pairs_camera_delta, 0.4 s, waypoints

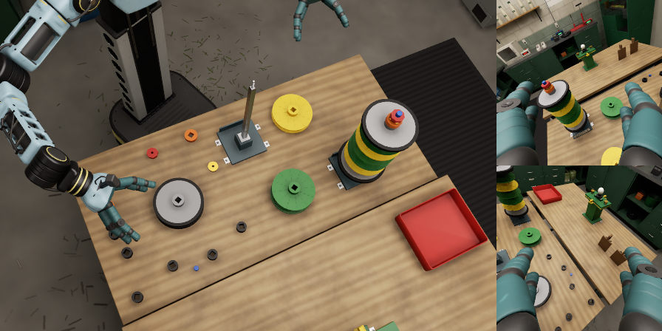R -250 103 1097, 72 46 52, -17 84 -51, 112, tips 19 -66 131, 19 66 131, -19 66 131, -19 -66 131. L 196 -372 1302, 22 97 -3, -95 22 23, 112, tips 19 66 131, 19 -66 131, -19 -66 131, -19 66 131. Base. Camera 1589, 8 -36 -93

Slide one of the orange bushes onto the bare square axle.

R: position x=-4 y=+4 z=-1 rotation rx=+7.1 ry=+9.5 rz=+3.8 thumb thumb_x=+0 thumb_y=+0 thumb_z=+0 index index_x=+0 index_y=+0 index_z=+0 middle middle_x=+0 middle_y=+0 middle_z=+0 ring ring_x=+0 ring_y=+0 ring_z=+0 | L: position x=-11 y=-15 z=+2 rotation rx=+0.9 ry=-21.9 rz=+4.8 index index_x=+0 index_y=+0 index_z=+0 middle middle_x=+0 middle_y=+0 middle_z=+0 | base forward=+0 left=+0 turn_left=+0.0
